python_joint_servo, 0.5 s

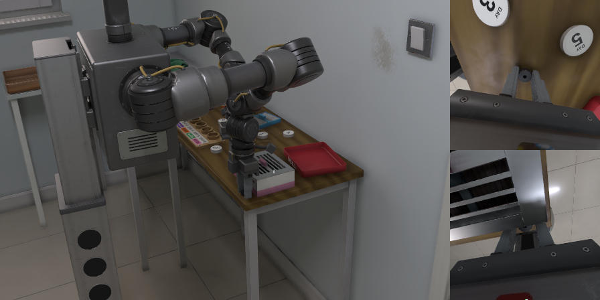R joints 96 -5 -127 117 -53 -10 22, 351 -39 794, -1 0 -100, 8 -100 0, 35. L joints 91 27 -120 117 -63 -13 79, 423 204 795, 0 0 -100, 99 -14 0, 24. Torso joints 713. Base. Camera -133 -1324 1592, 29 86 -43, 94 -34 -5
right.servo_j([1.677, -0.089, -2.211, 2.047, -0.934, -0.177, 0.385])
right.gripper.move(0.035)
left.servo_j([1.585, 0.476, -2.092, 2.046, -1.102, -0.220, 1.375])
left.gripper.move(0.024)
torso.move(0.713)
base.move(0.000, 0.000, 0.000)

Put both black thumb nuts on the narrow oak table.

right.servo_j([1.743, -0.076, -2.162, 2.099, -0.955, -0.129, 0.424])
left.servo_j([1.583, 0.476, -2.093, 2.044, -1.100, -0.220, 1.374])
left.gripper.move(0.021)
